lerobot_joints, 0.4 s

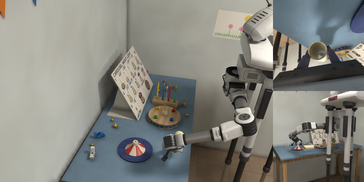R joints -99 93 111 95 47 83 -65, 529 275 874, -9 -67 -73, 99 -15 1, 53. Torso joints 679. Base. Camera 508 1432 1912, 18 -84 -51, -97 -23 3
{"j1.pos": -98.8, "j2.pos": 92.9, "j3.pos": 110.8, "j4.pos": 94.7, "j5.pos": 46.6, "j6.pos": 82.9, "j7.pos": -65.4, "grip.pos": 48, "t1.pos": 679.5, "forward.pos": 0.0, "left.pos": 0.0, "turn_left.pos": 0.0}

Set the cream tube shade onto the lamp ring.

{"j1.pos": -97.0, "j2.pos": 103.4, "j3.pos": 102.8, "j4.pos": 103.3, "j5.pos": 45.9, "j6.pos": 87.3, "j7.pos": -65.4, "grip.pos": 39, "t1.pos": 679.5, "forward.pos": 0.0, "left.pos": 0.0, "turn_left.pos": 0.0}
